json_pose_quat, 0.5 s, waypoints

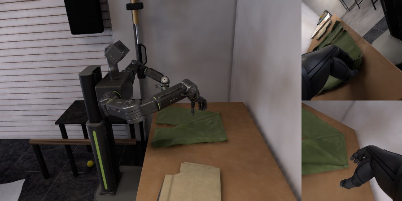R 564 -198 262, 0 0 -100, 57 82 0, 59, tips 13 4 105, 18 75 106, 3 75 105, -11 75 103, -24 77 91. L 315 331 25, -1 -4 -100, -1 100 -4, 8, tips 13 -29 103, 17 -49 104, 4 -50 105, -11 -49 102, -23 -49 92. Base. Camera 525 -1350 888, -17 89 -43, 99 15 -8
{"right": {"position": [0.564, -0.198, 0.262], "rotation": [0.001, 0.298, 0.954, 0.000], "gripper": 0.059, "thumb": [0.013, 0.004, 0.105], "index": [0.018, 0.075, 0.106], "middle": [0.003, 0.075, 0.105], "ring": [-0.011, 0.075, 0.103], "little": [-0.024, 0.077, 0.091]}, "left": {"position": [0.315, 0.331, 0.025], "rotation": [0.003, 0.003, -1.000, 0.018], "gripper": 0.008, "thumb": [0.013, -0.029, 0.103], "index": [0.017, -0.049, 0.104], "middle": [0.004, -0.050, 0.105], "ring": [-0.011, -0.049, 0.102], "little": [-0.023, -0.049, 0.092]}, "base": [0.000, 0.000, 0.000]}

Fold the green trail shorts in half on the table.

{"right": {"ring": [-0.011, 0.076, 0.103], "little": [-0.023, 0.077, 0.091]}, "left": {"position": [0.315, 0.333, 0.026], "gripper": 0.036, "thumb": [0.013, -0.015, 0.103], "index": [0.018, -0.064, 0.104], "middle": [0.004, -0.064, 0.105], "ring": [-0.011, -0.064, 0.102], "little": [-0.023, -0.065, 0.092]}}
